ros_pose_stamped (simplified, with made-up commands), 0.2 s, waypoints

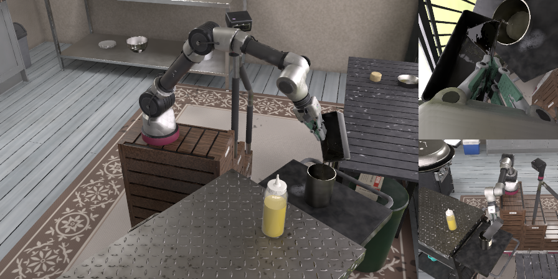R 432 653 1112, -11 51 -85, -14 -86 -49, 3. Camera 1775 658 1948, -79 -26 -56, -30 95 -2
pose: {position: {x: 0.4316, y: 0.6527, z: 1.1120}, orientation: {x: -0.961, y: 0.055, z: 0.075, w: 0.261}}
gripper: {position: 0.0027}

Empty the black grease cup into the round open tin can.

pose: {position: {x: 0.4449, y: 0.6491, z: 1.1113}, orientation: {x: -0.934, y: 0.097, z: 0.160, w: 0.304}}
gripper: {position: 0.0002}
